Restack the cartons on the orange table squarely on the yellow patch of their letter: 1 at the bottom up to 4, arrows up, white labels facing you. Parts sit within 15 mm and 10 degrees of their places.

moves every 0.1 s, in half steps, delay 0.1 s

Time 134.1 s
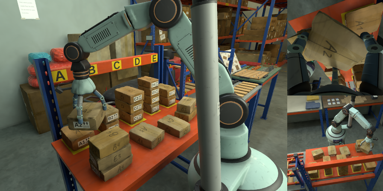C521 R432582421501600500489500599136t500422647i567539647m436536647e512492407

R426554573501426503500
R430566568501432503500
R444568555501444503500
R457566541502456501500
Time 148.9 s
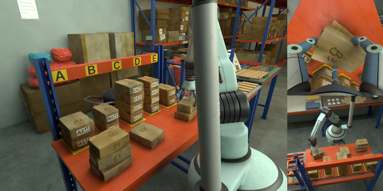C521 R570612509500600500451500413098t500444647i549527647m448529647e561491446

R498488499t500507500
R494472499500502500500i488495500
R482448496500508500500
R470428489499514502500
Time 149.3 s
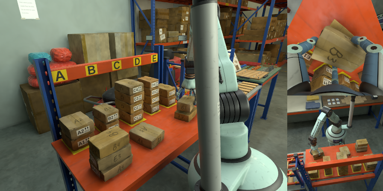C521 R568606508500600500449500414098t500444647i549527647m448529647e560489442

R450412484499522502500
R433404478500528500500
R423402475500534500500
R418402472500536500500
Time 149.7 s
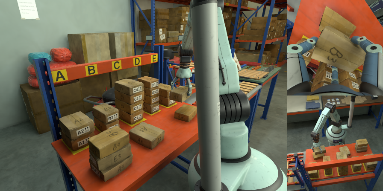C521 R555586503500600501432501427098t500444647i549527647m448529647e556481428

R418404472497536501500
R415404473497536501500
R413410472499538502500
R410418471499538502500
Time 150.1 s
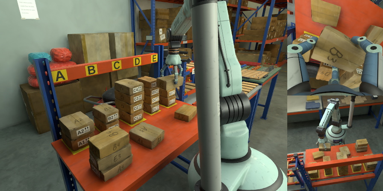C521 R537566497500600501414501448098t500444647i549527647m448529647e554477416

R403432470499540502500
R398452467499544502500
R386472464499548502500
R379488460499552502500
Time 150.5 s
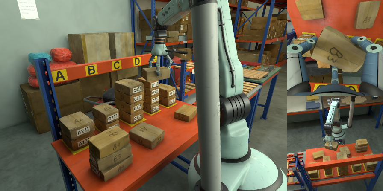C521 R514555489500600501402501479098t500444647i549527647m448529647e551476413

R376496461499552502500
R377500459499554502500
R376502458499554502500
R373504459499554502500
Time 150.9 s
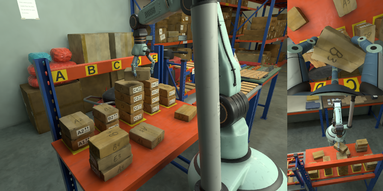C521 R488554480501600501402501520098t500444647i549527647m448529647e544479415

R376508461499552502500
R383514462499550502500
R395534464499546502500
R408556470501540503500
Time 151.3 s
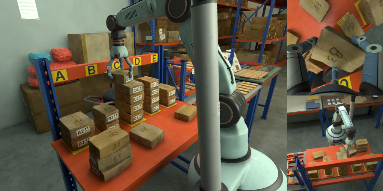C521 R463557471501600500416501555098t500444647i549527647m448529647e530485419

R425582476501532503500
R440600481499524502500
R455606487499518502500
R469600491501514503500
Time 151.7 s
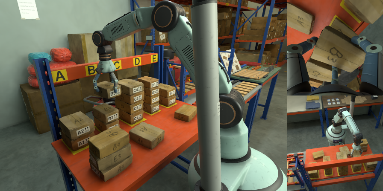C521 R449577467501600500429501570098t500444647i549527647m448529647e519493423

R485582495501508503500
R493560496
R498536499
R500518500
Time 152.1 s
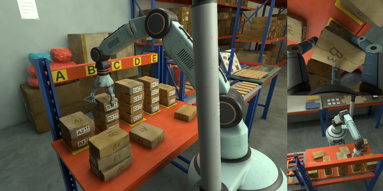C521 R446591466500600500432500573098t500444647i549527647m448529647e515497424

hold
hold
R500502500
hold
hold
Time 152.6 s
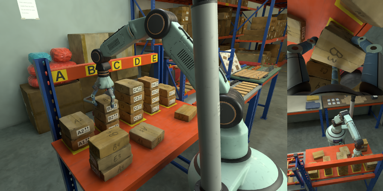C521 R446592466500600500432500573098t500444647i548527647m448529647e515497424

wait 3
Ri489496500m511495500
R500498500t500503500i495498500m505498500
R500486500t500499500i501500500m499500500
R501470498t500497500i502501500m498501500
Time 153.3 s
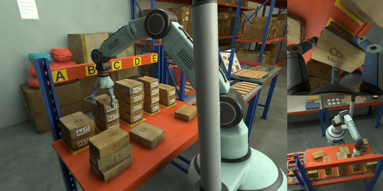C521 R447591466500600500432500573098t500444647i549527647m447529647e515497424

R509444496t500495500i504502500m497502500
R520424492t500487500i512508500m489507500
R538416483500498500500t500476500i523514499m480513498
R555420474500496500500t500474496i525516494m477515493
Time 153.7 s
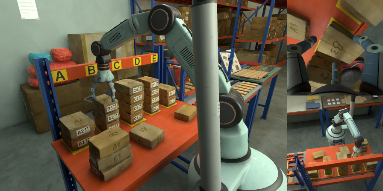C521 R450578464500600500431500573119t500434647i558533647m439534647e522490420

R575436466500494500500t500481495i516510494m486509494
R591458460499492497500t500490495
R599486458499492497500t500494497
R598514455499494497500
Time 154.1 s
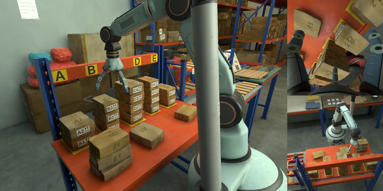C521 R467566457499600500428499569142t500410642i578545642m422545641e540479411

R588542459498494499500t500500499
R575564466498494499500t500501500
R563588473
R552602477501496498500
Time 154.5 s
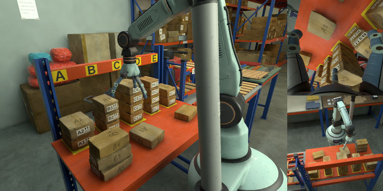C521 R486577448499600500425499566142t500408641i579545642m421545641e549475405

R546608478501496498500
R544608479498496499500
R540598482
R535584484500498500500
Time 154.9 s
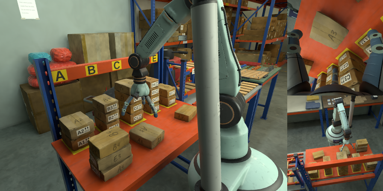C521 R496601444500600500423500564142t500409641i579545642m421545641e544477410

R524560487
R515536492
R508516497
hold
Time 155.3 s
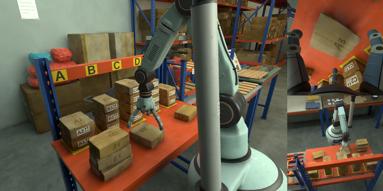C521 R500613442500600500423500563142t500409641i579545642m421545641e540479413

R500500500
hold
R500502500t500506504i495497504m504498503
R503512499500498500500
R504524496t500505503i494497504
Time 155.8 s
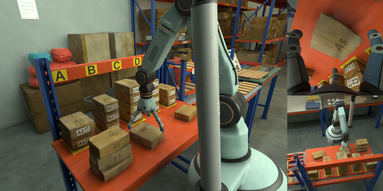C521 R501613442500600500422500563142t500412643i577544643m423545642e540479413

R504538496t500504502i493496503m504498503
R504546497i493496502m504497503
R501542498t500503501m505497502
R501530498t500503501i496498500m506497501
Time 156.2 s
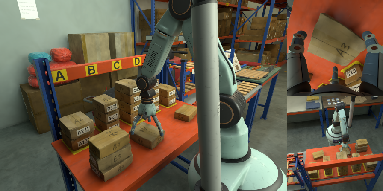C521 R502622441500600500422500563142t500417646i569540647m427542646e534483418

Rt500503501i501501500
R500504500t500504500i502501500m505497500
Rt500504500m501500500
Rt500504500
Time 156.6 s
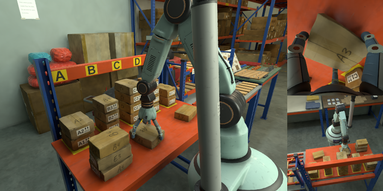C521 R502625441500600500422500563142t500421647i570540647m433539646e532484419

Rt500501501i496498502m504497502
Rt500504502i491495503m510494503
Rt500508503i487492504m514491504
Rt500509502m513493503
Rt500509502i489495503
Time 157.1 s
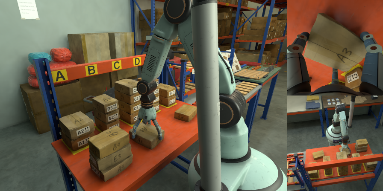C521 R502625441500600500422500563136t500424648i567538648m435538647e532484419

Ri490495503
R500498500m512493503
R497486501500498500500i490494503
R493468501500494500500
R484444501500484500500
R473422500500474500500
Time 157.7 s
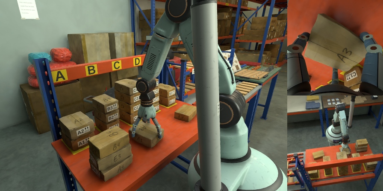C521 R500620441500600500420500560136t500424648i567538648m435538647e536481415

R460400500500464500500m511492503
R453390501500456500500
R447386503500450500500
R445388502500448500500
